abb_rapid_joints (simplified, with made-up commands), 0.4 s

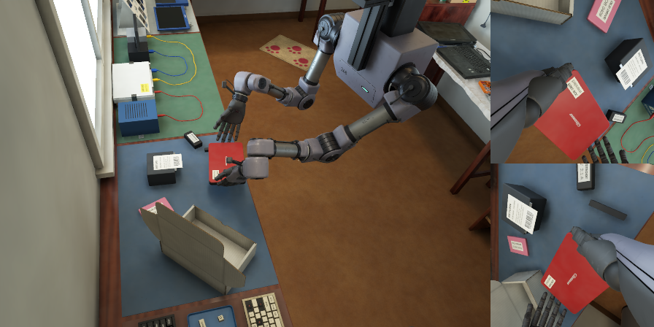R joints 5 3 122 32 -87 127, 524 -164 962, 57 81 -12, 17 -26 -95, 28, tips 55 104 74, 30 142 99, 5 151 105, -20 142 100, -44 121 87. L joints 37 -15 76 30 -102 85, 586 -26 954, -21 -95 -23, -35 -14 93, 27, tips 55 -104 74, 30 -143 97, 5 -149 106, -20 -141 101, -44 -121 87. Torso joints 461. Base. Camera 1035 782 1989, -36 -56 -75, -88 47 7
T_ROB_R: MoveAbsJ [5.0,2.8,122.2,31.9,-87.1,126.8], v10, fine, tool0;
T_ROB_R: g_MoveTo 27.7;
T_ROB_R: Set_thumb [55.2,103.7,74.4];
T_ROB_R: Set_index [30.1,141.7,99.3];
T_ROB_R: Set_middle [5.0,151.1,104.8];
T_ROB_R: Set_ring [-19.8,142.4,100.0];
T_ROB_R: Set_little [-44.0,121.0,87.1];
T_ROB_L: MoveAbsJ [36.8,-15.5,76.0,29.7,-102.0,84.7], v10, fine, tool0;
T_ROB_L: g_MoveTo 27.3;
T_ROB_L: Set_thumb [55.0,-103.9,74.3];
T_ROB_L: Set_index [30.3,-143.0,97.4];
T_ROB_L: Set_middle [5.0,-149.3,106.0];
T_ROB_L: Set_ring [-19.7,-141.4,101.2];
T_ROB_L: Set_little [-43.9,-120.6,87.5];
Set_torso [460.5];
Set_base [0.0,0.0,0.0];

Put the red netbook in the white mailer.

T_ROB_R: MoveAbsJ [5.9,5.0,124.6,36.4,-86.8,130.5], v80, fine, tool0;
T_ROB_R: g_MoveTo 23.8;
T_ROB_R: Set_thumb [54.8,103.9,74.4];
T_ROB_R: Set_index [29.9,143.3,96.8];
T_ROB_R: Set_middle [6.0,143.5,112.2];
T_ROB_R: Set_ring [-19.3,133.0,108.6];
T_ROB_R: Set_little [-44.4,122.3,85.0];
T_ROB_L: MoveAbsJ [38.2,-16.7,78.4,30.1,-105.4,87.4], v80, fine, tool0;
T_ROB_L: g_MoveTo 11.9;
T_ROB_L: Set_index [30.1,-142.0,98.1];
T_ROB_L: Set_middle [7.0,-140.6,113.9];
T_ROB_L: Set_ring [-21.2,-132.0,109.7];
T_ROB_L: Set_little [-43.8,-122.1,85.0];
Set_base [0.0,-0.1,0.0];
